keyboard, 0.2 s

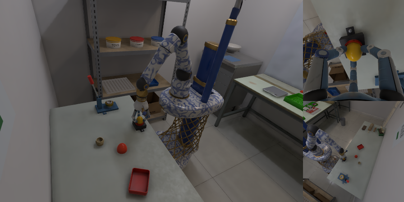R 0 687 801, 0 100 0, -96 0 27, 38, tips 0 -27 146, 25 14 146, -22 13 146. Base. Camera 1527, 6 56 83, 99 -11 0

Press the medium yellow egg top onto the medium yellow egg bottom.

> f4 x15
